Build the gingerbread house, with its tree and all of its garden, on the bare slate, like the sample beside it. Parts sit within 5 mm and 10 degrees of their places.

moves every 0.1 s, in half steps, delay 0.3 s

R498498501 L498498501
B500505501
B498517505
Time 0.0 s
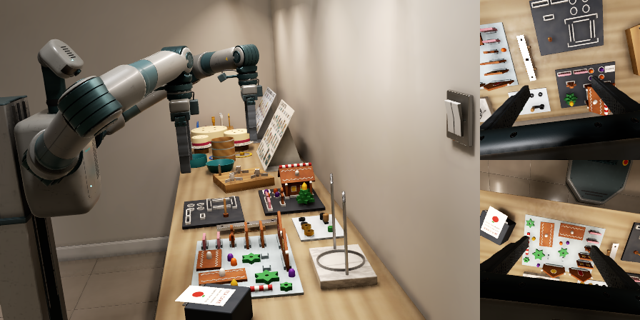C513 R457585603500600500495500600128e420532529 L502591716500600500495500600128e446535780

B496532509
B495545513
B495552515
B495553515
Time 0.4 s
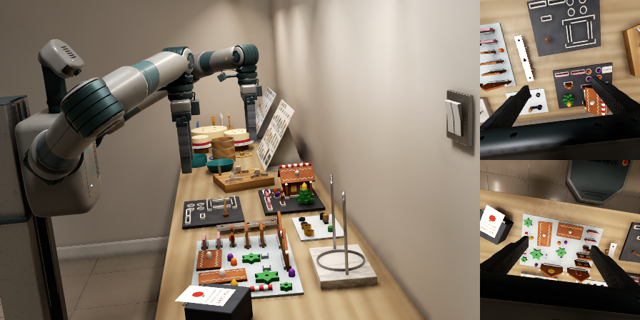C513 R457585610500600501493499600128e421532537 L500591724500600501494499600128e443536788

R498500496 B495547514
B496536511
B497521507
hold
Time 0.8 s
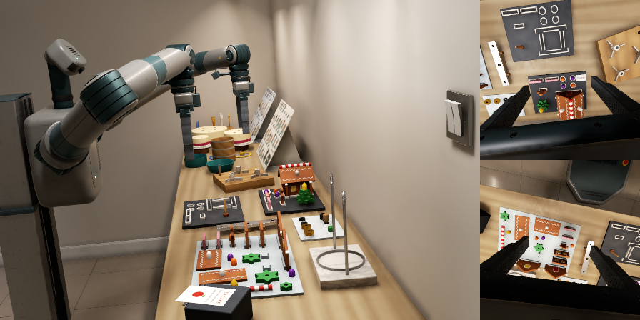C513 R456585641500600500489500599128e423532563 L493591756500600500489500599128e434536814

hold
hold
hold
hold
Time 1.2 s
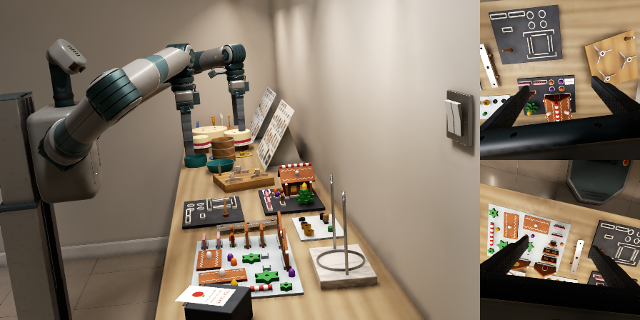C513 R455585646500600500488500599128e423532569 L491591761500600500488500599128e431535820

hold
hold
L497498499
hold
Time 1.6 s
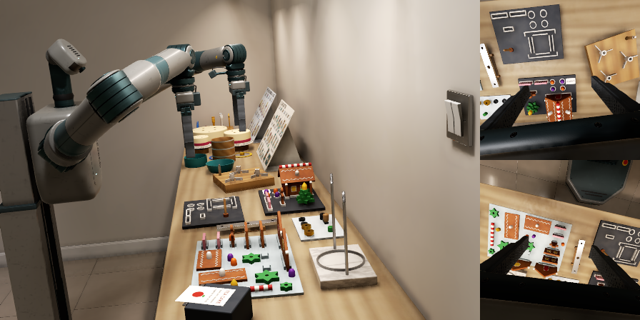C513 R455585646500600500488500599128e423532569 L491591762500600500488500599128e431535821

hold
hold
R505502502500506500460 L492500516500498500500
R513508501500512500460 L483504533500496500500
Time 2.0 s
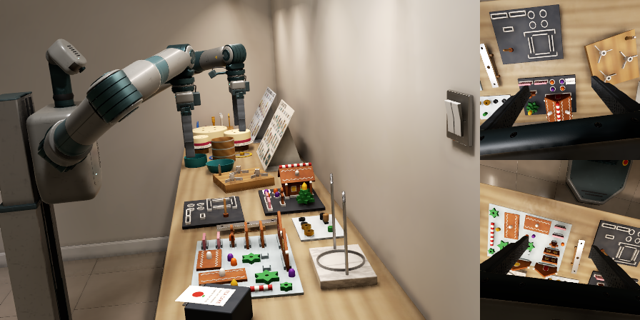C513 R455585646500600500488500599128e423532569 L492591761500600500488500599128e431535821

R528518499500524500460 L473508561500494500500
R539524499500532500460 L464512584500492500500
R548530500499540498460 L454516603500488500500
R552534500499544498467 L450520614500486500500e433520584
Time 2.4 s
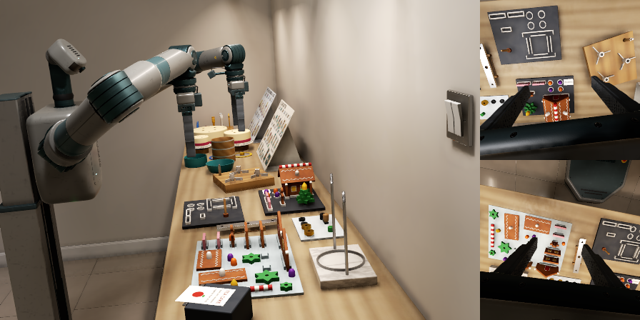C513 R458586646500600500494500600084e424533569 L490592766500600500486500599128e429536825

R555536501499546498500 L448520619500486500500
R556536499500546500500e522504517 L448520619500486500500
R558538498500546500500 L446520620500488500500
R558538498499546498500 L446522620500488500500
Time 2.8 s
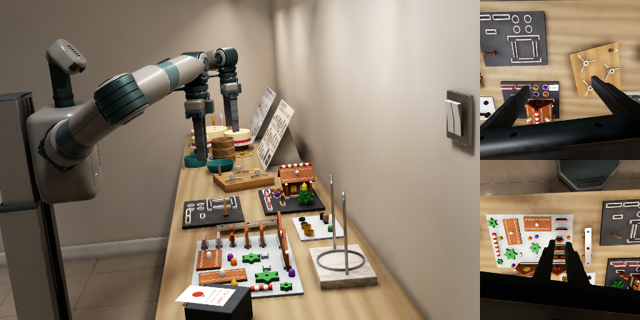C513 R467592646500600500519500598021e427535571 L482595785500600500478500598128e417540839

R556538499499546498500 L448524619501486502500
R555538497499546498500 L450524618501486502500e422534558
R557538496499546498500 L448526615501486502500e422530552
R557538496499546498500 L450526609500488500500e422530547
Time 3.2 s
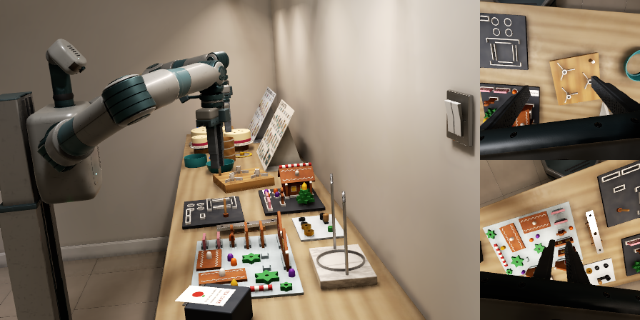C513 R477599645499600500546500589021e431536574 L473599806500600500471500596128e403546853

R555538497499544498500 L456526596500490500500
R558538498501546497500 L463524578500492500500
R557538496501546497500 L475522554503494501500
R557538496501546497500e529510527 L485516532
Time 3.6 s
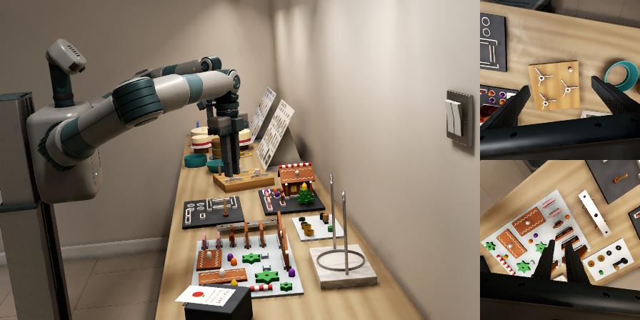C513 R488607645499600500571501571021e436538577 L464604827500600499463501593128e389551862

R557540496499546498500e529510529 L493510514
R557540496500546500500e531510533 L495502504500498500500
R557540496500546500500
R557540496499546498500
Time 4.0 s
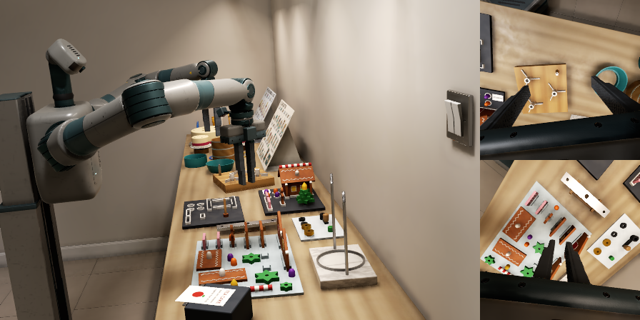C513 R497613644500600500586500551021e440540581 L462607832500600500461500592128e384554864

R557540496501544497500
R553542497501544497500
R547538498499538498500
R538534497499532498500
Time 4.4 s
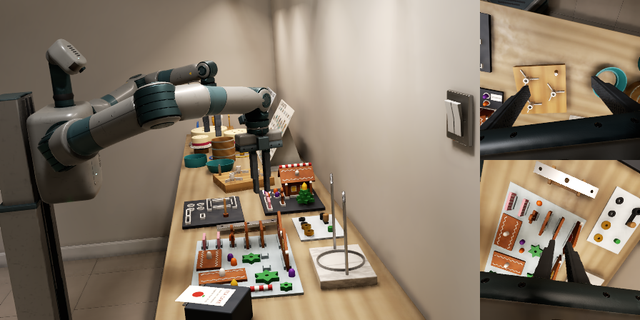C513 R507620644499600500597501526021e446542586 L462608833500600500461500592128e384555865

R527526497499522498500
R516520498501514497500
hold
R502502499500504500500
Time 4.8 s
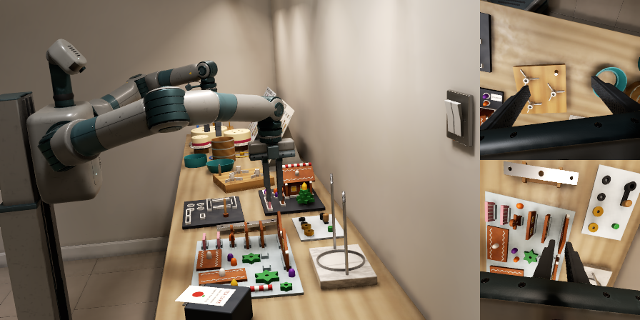C513 R515627644500600500600500505021e450546590 L462608833500600500461500592128e384555865

hold
R497498499500500500500
hold
R497498499
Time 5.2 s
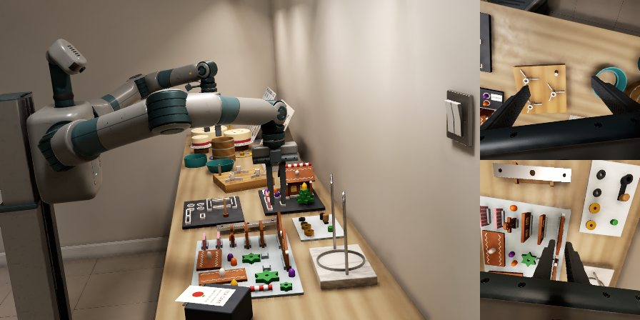C513 R516628644500600500600500502021e450546591 L461607833500600500461500592128e384555865

hold
hold
R497498499 L497496497
hold
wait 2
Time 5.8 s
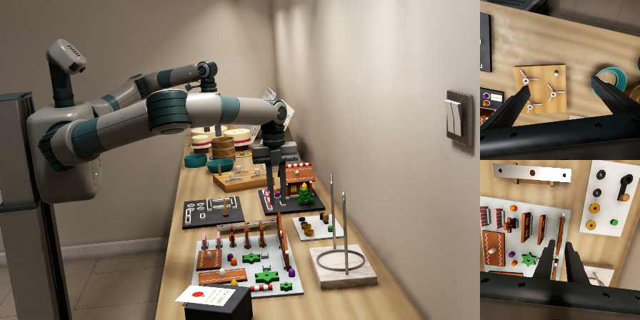C513 R516628644500600500600500502021e450546591 L461608833500600500461500592128e384555865

R497496499
hold
hold
R498510496
R498524496
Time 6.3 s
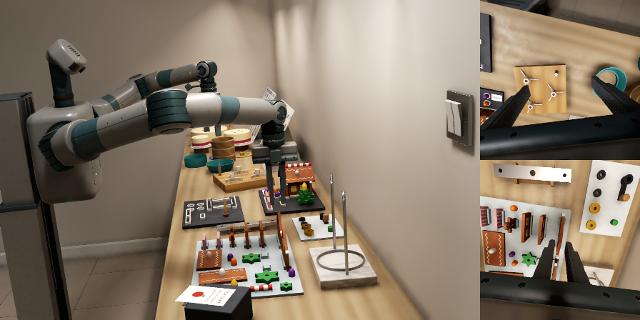C513 R516628644500600500600500502021e450546591 L461607832500600500461500592128e384555865

R498542496
R498552496e511522506
R499554498
R499550498
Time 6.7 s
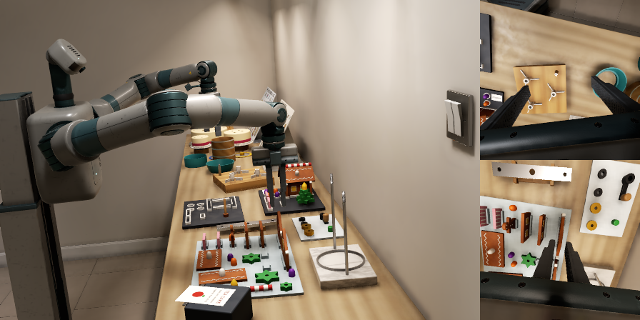C513 R516632643500600500600500502021e450548591 L461607832500600500461500592128e384555865

R497540499
R497526499
R497512499
hold
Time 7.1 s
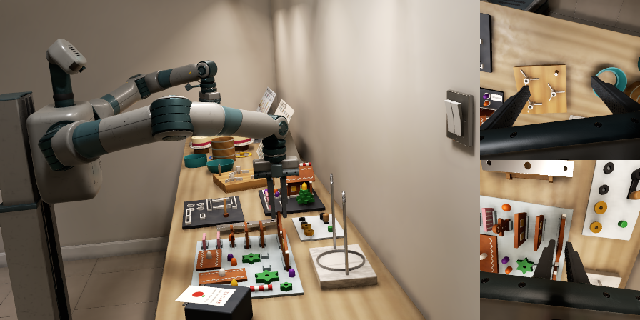C513 R516641643500600500600500502021e452552591 L461607832500600500461500592128e384554865

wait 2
R499498498500500500497
R499498498500500500496
hold
R497498499500500500497
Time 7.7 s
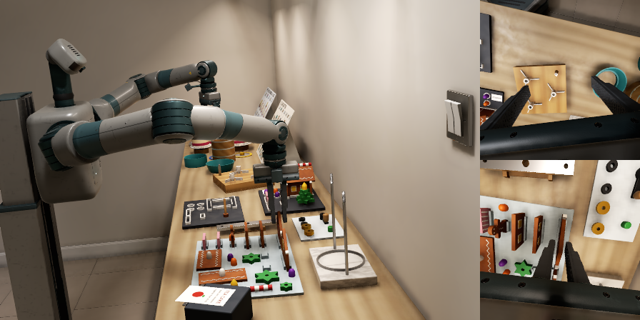C513 R516642643500600500600500502021e452552591 L461607832500600500461500592128e384554865

hold
R497500499500500500497
hold
R498498501500500500497
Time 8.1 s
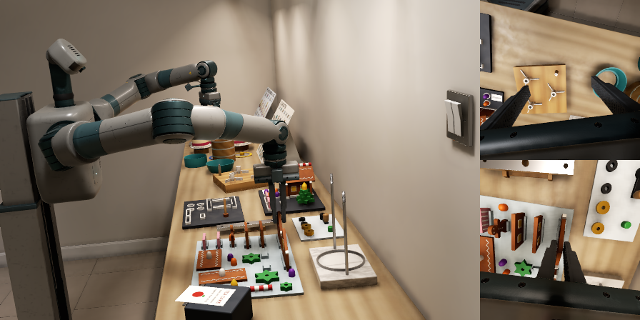C513 R516642643500600500600500502014e452553591 L461607832500600500461500592128e384554865

hold
R497498499500500500497
R499498498
hold
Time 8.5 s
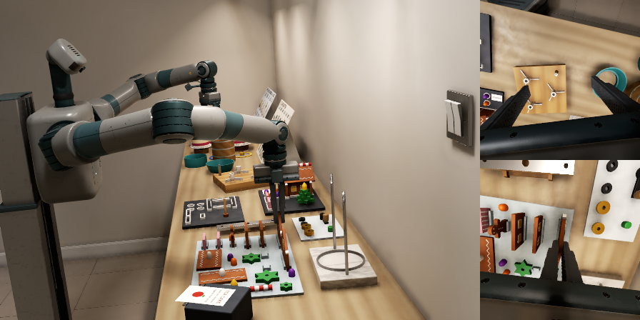C513 R516643643500600500600500502008e452553591 L461607832500600500461500592128e384554865

R499490498
R497474499
R493450505
R487426516500500500508
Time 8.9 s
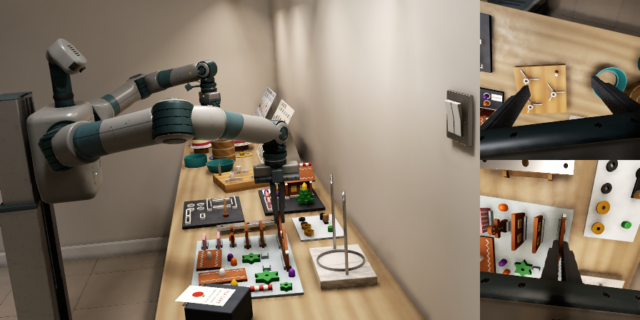C513 R516642643500600500600500502006e452553591 L461607832500600500461500592128e384554865

R476412536
R464410558500500500500e497448523
R451420579500498500500e500446532
R441434594e503448540
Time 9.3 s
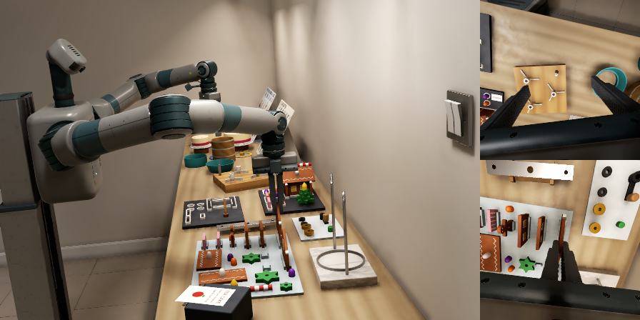C513 R514632646500600500600500502006e451548591 L461607832500600500461500592128e384554865

R436448602
R433460606
R432468608501498502500
R432476608
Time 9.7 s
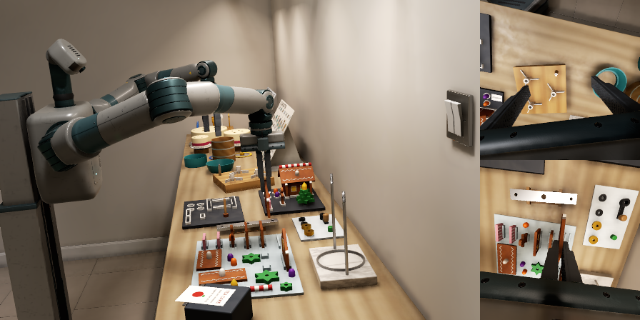C513 R505620661500600500600500503006e451538597 L461607832500600500461500592128e384554865

R431480611e518472568
R430486609502498499500e517472573
R431490611e518474579
R431496611e517478584
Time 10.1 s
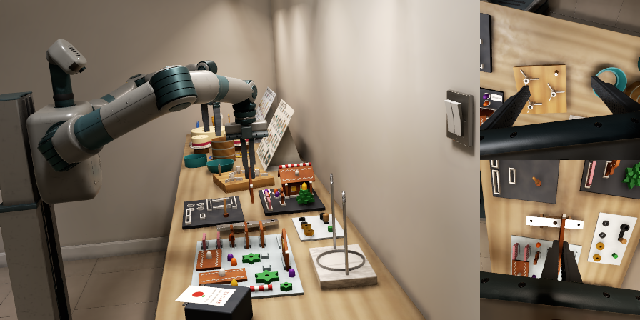C513 R494615680500600499600500504006e453533607 L461607833500600500461500592128e384555865

R431502611501498502500
R430508609
R430512609
R430516609502498499500
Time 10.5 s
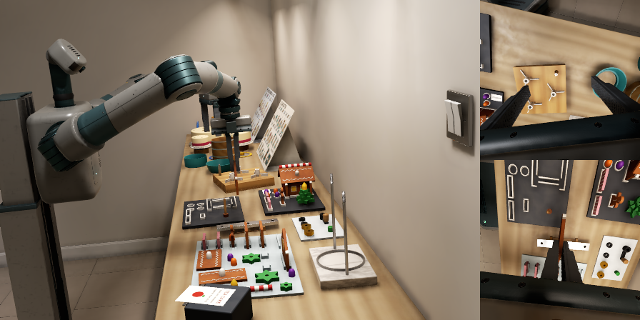C513 R483614700500600499600500504006e456528621 L461607833500600500461500592128e384555865

R432522608e511498604
R433530606502498499500e508502607
R436540602e508512607
R440552596e508524607
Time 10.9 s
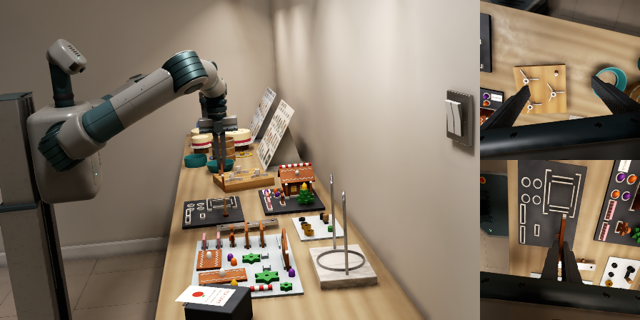C513 R471617719500600499600500506006e458527639 L461607833500600500461500592128e384554865

R449560582502498499500e508532592
R462564559e508536572
R473556535e509534548
R487542516e507526527
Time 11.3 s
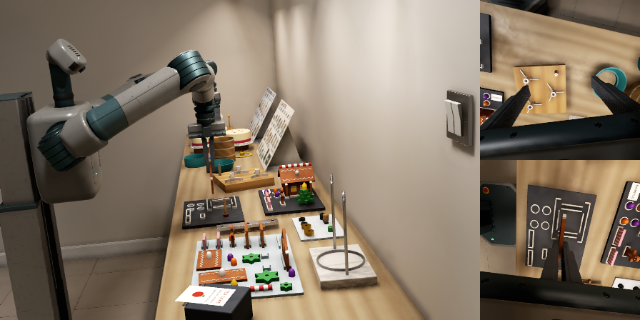C513 R461626737500600499600500506006e459529657 L461607833500600500461500592128e384554865

R493526505
hold
hold
hold
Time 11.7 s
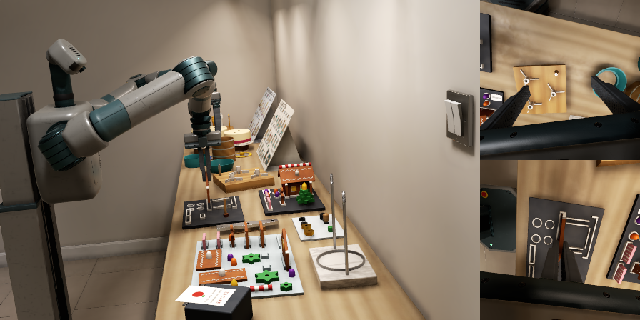C513 R458634741500600500600500507006e460533663 L461607833500600500461500592128e384554864

hold
hold
R498498496
hold
R500498496
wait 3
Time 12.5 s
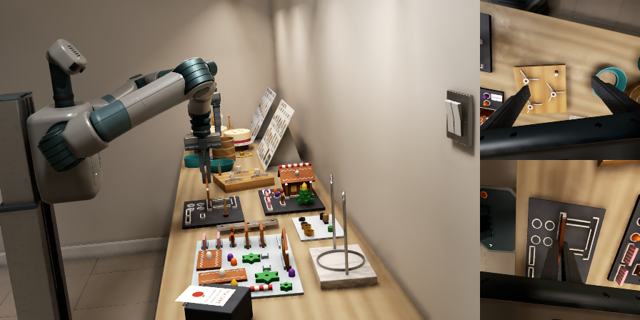C513 R458635741500600500600500507006e460533663 L461607833500600500461500592128e384554864

R497506497498500501500
R495516498
R495522498
R497522499
R498518496
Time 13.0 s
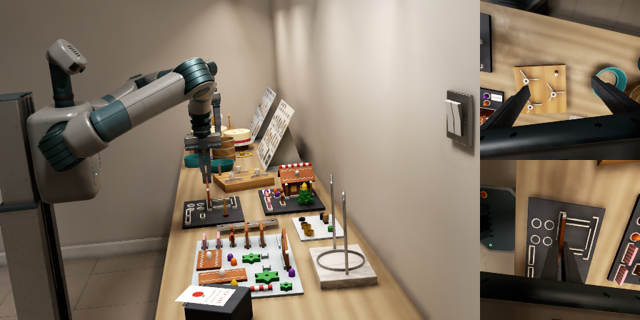C513 R458636741500600499600500507006e461534664 L461607833500600500461500592128e384554864

R498516496
hold
R497504499
hold
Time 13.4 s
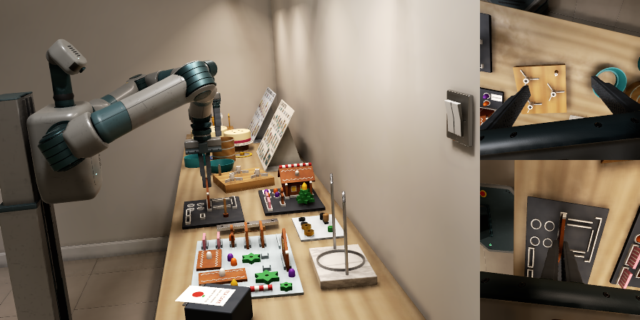C513 R458640741500600499600500507006e461536665 L461607833500600500461500592128e384554864

hold
hold
R499498498500500500514
hold
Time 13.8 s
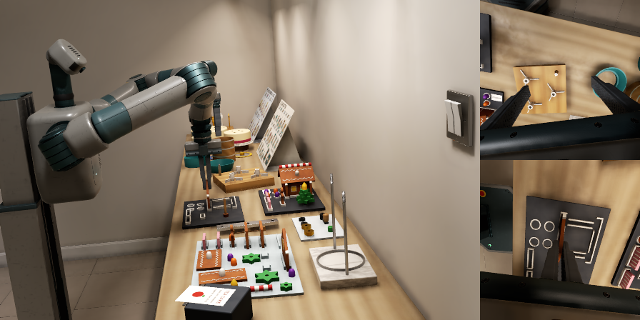C513 R457641741500600499600500507006e461537665 L461607833500600500461500592128e384554864

hold
hold
R497490499
R497474499
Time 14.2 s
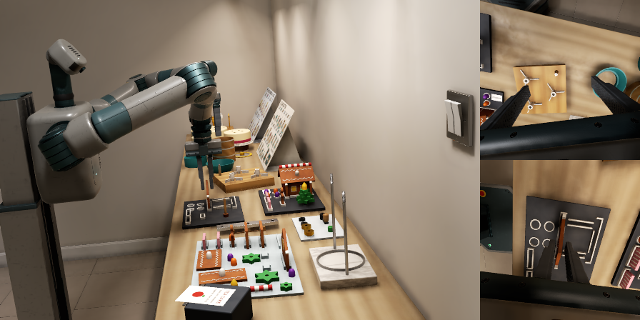C513 R458641741500600499600500507020e462537665 L461607833500600500461500592128e384554864

R498452496
R500434494
R506430478
R518436454
R531448424e497474421
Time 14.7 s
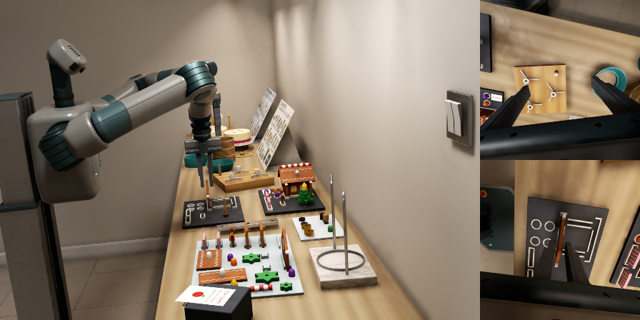C513 R458636741500600499600500507020e460534663 L461607833500600500461500592128e384554864

R543460400e498482401
R549470382e497490389
R550480375501502502500e497500382
R552484375
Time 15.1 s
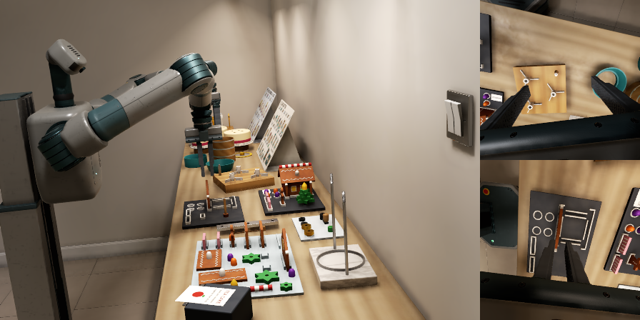C513 R461625733500600499600500507020e459528651 L461607833500600500461500592128e384554864

R552488375500502500500
R552492375
R553494372
R553496372e476518400
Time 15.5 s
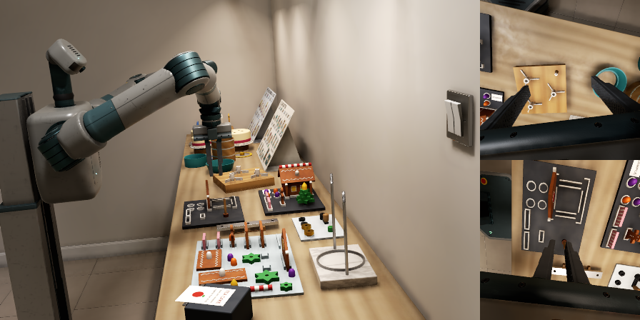C513 R470622712499600500600501506020e458528629 L461607832500600500461500592128e384554865

R553498372498502501500e473518403
R554500374e471520410
R554502374e472528412
R554502374499502498500e470528417
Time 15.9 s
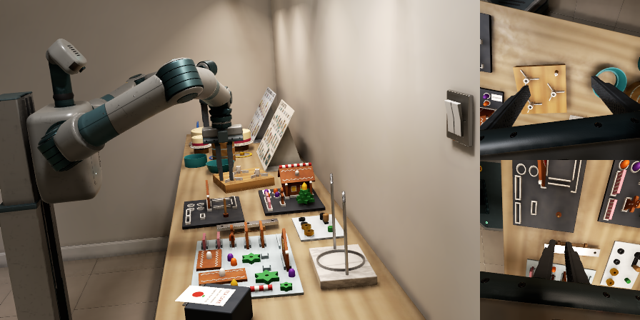C513 R480621690500600500600500506020e454531610 L461607832500600500461500592128e384555865

R554504374e468528422
R551504373e468528429
R552504375500502500500e469528437
R552506375e473528444
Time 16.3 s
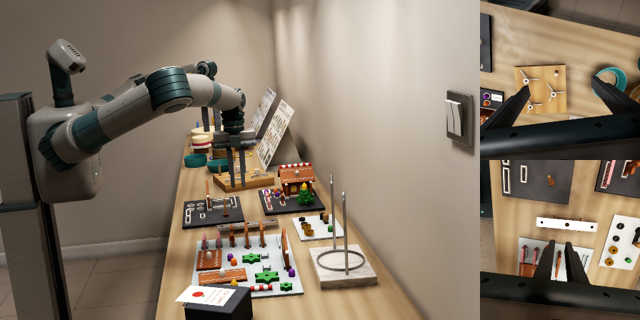C513 R490622669500600500600500505020e448536594 L461607833500600500461500592128e384555865

R554508374
R554508374499502498500
R554510374
R552510375
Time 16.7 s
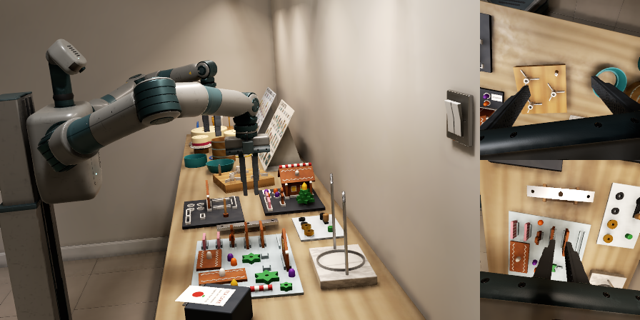C513 R499623647499600500600501504020e443541583 L461607832500600500461500592128e384555865

R551512377e488524477
R546514386497502499500e494520485
R540514403e499518492
R530514427e501514497
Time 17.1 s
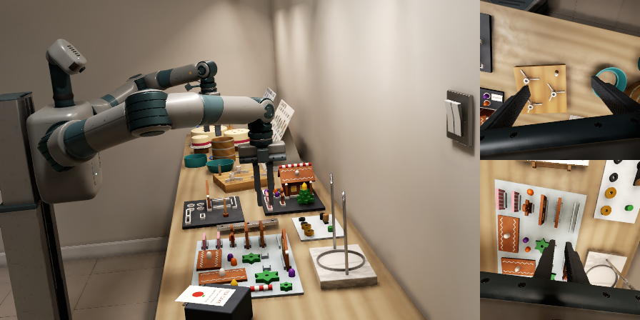C513 R509625625500600501600500503020e439546576 L461607832500600500461500592128e384555865

R521512452e504516500
R510508472e505510502
R504504488
R500500496
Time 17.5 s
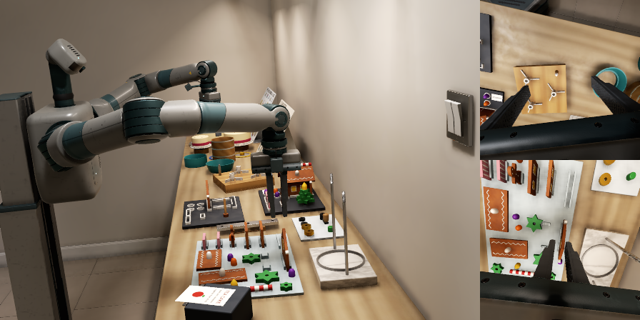C513 R516628609500600500600500502020e438549575 L461607832500600500461500592128e384555865

hold
hold
hold
hold
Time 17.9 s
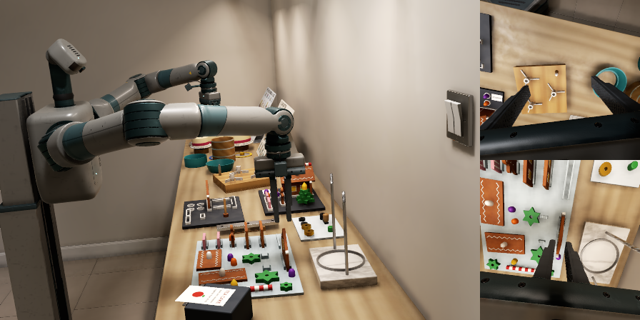C513 R517629607500600500600500502020e438550574 L461607832500600500461500592128e384554865

R496498502
R497498503
hold
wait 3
R497510499502500499500
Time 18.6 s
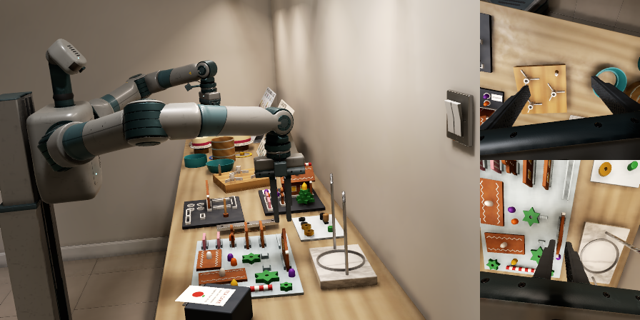C513 R517629607500600500600500502020e438550575 L461607832500600500461500592128e384554865

R497522499
R497538499
R500548500
R500552500
R497550499
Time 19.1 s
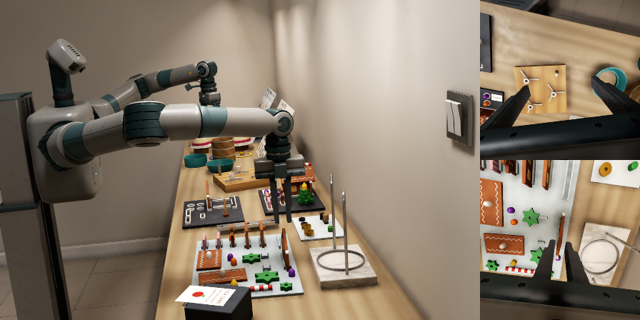C513 R517631607500600500600500502020e439551574 L461607832500600500461500592128e384554865

R497538499
R497526499
hold
R498504501
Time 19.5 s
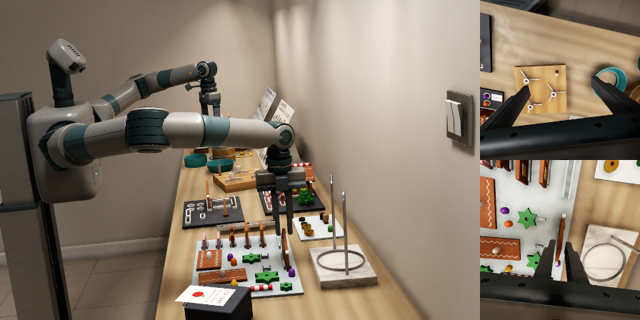C513 R517640607500600500600500502020e440555574 L461607832500600500461500592128e384554865

hold
hold
R497498499500500500497
R497498499500500500496
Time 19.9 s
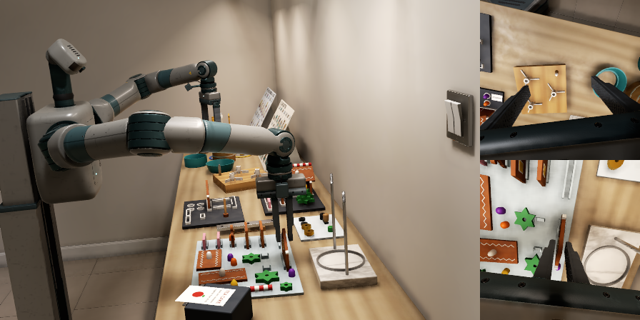C513 R517643607500600500600500502020e440556574 L461607832500600500461500592128e384554865

R497498499500500500497
hold
R498498501500500500497
hold
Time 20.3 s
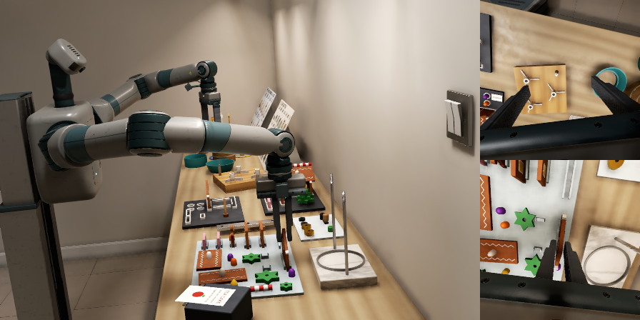C513 R517643607500600500600500502014e440556574 L461607832500600500461500592128e384554865

R500498500500500500497
hold
R497498499500500500497
hold
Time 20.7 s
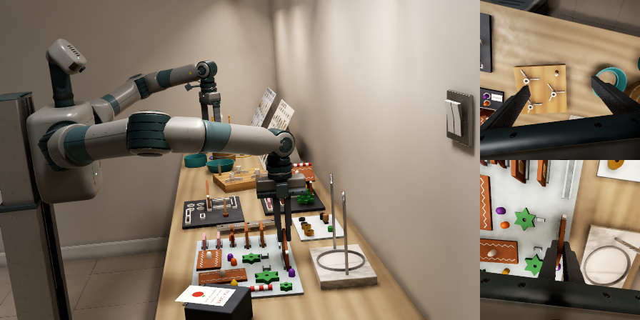C513 R517643607500600500600500502008e440556574 L461607832500600500461500592128e384554865

R497490499
R497472499
R497450508e501474508
R491426525
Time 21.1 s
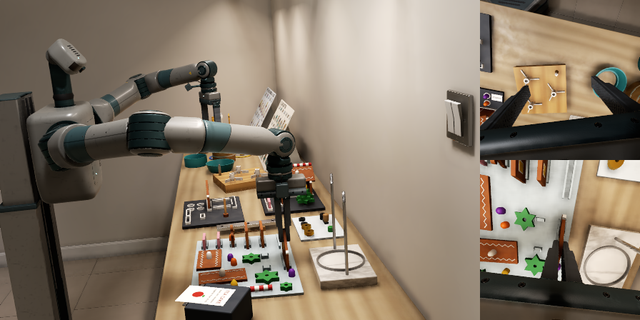C513 R517642607500600500600500502006e440556574 L461607832500600500461500592128e384554865

R485418552
R475422582
R470436605500498500500
R466452620e522460543
